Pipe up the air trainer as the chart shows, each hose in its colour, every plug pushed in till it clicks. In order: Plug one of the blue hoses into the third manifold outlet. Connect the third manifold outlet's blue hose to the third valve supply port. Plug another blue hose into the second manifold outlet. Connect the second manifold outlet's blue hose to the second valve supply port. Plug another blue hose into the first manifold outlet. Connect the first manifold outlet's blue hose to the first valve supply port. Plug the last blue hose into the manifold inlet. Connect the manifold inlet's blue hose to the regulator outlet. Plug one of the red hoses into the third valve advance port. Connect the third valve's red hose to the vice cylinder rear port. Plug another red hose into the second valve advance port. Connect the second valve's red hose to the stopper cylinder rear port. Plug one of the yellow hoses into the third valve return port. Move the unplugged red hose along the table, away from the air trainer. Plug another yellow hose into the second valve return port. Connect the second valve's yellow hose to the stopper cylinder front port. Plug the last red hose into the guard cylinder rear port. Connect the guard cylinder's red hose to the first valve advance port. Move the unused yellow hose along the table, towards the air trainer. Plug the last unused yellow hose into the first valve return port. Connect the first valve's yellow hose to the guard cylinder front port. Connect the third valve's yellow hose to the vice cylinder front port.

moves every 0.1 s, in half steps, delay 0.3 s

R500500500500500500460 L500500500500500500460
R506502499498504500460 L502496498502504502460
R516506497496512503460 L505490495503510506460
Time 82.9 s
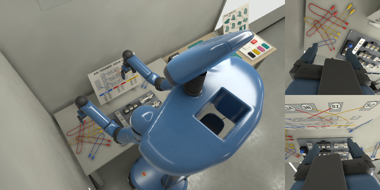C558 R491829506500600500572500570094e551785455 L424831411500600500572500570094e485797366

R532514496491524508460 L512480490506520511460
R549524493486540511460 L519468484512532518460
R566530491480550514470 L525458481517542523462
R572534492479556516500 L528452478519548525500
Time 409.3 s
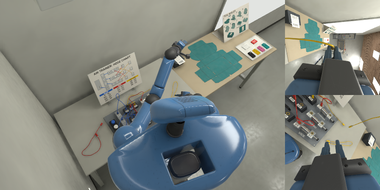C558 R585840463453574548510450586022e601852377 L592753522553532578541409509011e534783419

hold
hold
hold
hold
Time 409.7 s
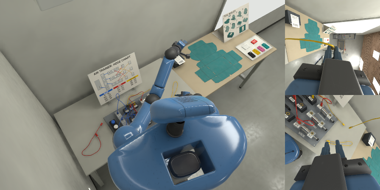C558 R585841463453574548510450586022e601852377 L592753523553532578541409509011e534782419

hold
hold
hold
hold
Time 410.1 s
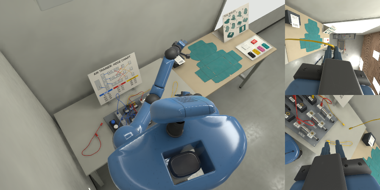C558 R585840463453574548510450586022e601852377 L592753523553532578541409509011e534782419

hold
hold
hold
hold
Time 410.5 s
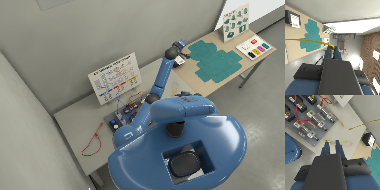C558 R585840463453574548510450586022e601852377 L592753523553532578541409509011e534782419

hold
hold
hold
hold
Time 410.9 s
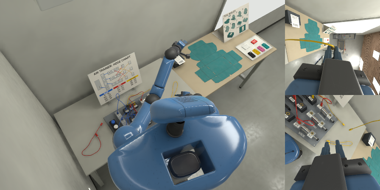C558 R585840463453574548510450586022e601852377 L592753523553532578541409509011e534782419

hold
hold
hold
hold
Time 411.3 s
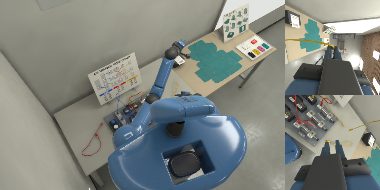C558 R585840463453574548510450586022e601852377 L592753523553532578541409509011e534782419

hold
hold
hold
hold
